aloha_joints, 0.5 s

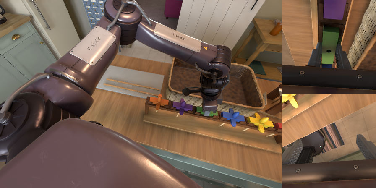R joints 140 50 -141 94 -80 29 122, 495 -366 1175, 0 0 -100, 0 -100 0, 110. L joints 100 16 -110 91 -55 7 99, 511 -39 1035, 11 -27 -96, 93 37 0, 25. Torso joints 839. Base. Head 36 54. Camera 115 41 1543, 47 35 -81, 59 -80 0
[1.753, 0.279, -1.925, 1.585, -0.966, 0.126, 1.730, 0.23, 2.443, 0.879, -2.454, 1.636, -1.393, 0.498, 2.135, 1.00, 0.839, 0.000, 0.000, 0.000, 0.635, 0.946]

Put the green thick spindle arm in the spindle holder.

[1.752, 0.277, -1.925, 1.582, -0.968, 0.129, 1.729, 0.33, 2.442, 0.879, -2.454, 1.635, -1.393, 0.498, 2.134, 1.00, 0.839, 0.000, 0.000, 0.000, 0.635, 0.946]
